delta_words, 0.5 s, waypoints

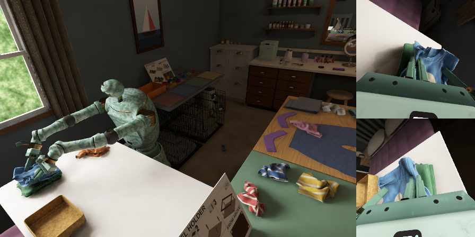R -968 835 964, -20 65 -73, -72 41 56, 5. L -861 833 883, -66 64 -38, -72 -41 56, 5. Base. Camera 920, -3 49 87, 100 6 0

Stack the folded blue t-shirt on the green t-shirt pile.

R left 4 down 26 near 6 tipaway 0 close 1 L left 4 down 26 near 4 tipaway 0 close 1 B500500500
